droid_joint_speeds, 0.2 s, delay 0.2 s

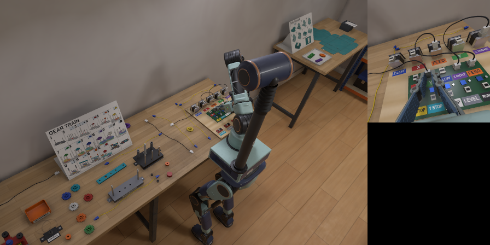R joints 24 53 -33 133 122 67 -162, 408 -261 51, 72 2 -70, 2 -100 -1, 16. Torso joints 393. Base. Camera -468 1003 1384, 48 -52 -71, -66 -75 9

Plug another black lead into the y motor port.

[0.00, -0.02, -0.01, 0.01, -0.02, 0.00, 0.01, 1.00, -0.001, 0.000, 0.000, 0.00]
